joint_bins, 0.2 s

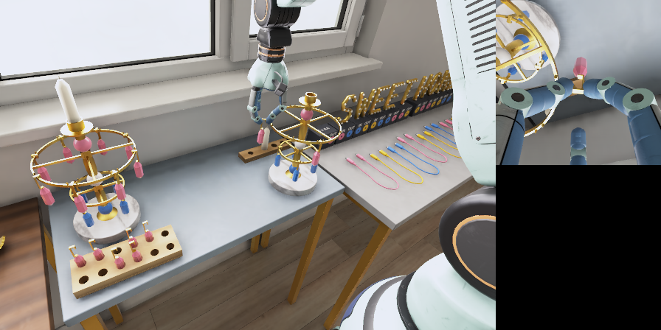R joints 5 22 98 1 52 -45, 487 -41 226, 0 0 -100, 76 65 0, 41, tips 0 -14 148, 11 7 147, -51 30 147. Torso joints 270. Base. Camera -15 363 574, 63 -46 -62, -54 -84 7

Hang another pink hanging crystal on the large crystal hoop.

128 128 128 128 128 128 69 128 128 128 128 128 128 128 128 128 128 128 128 128
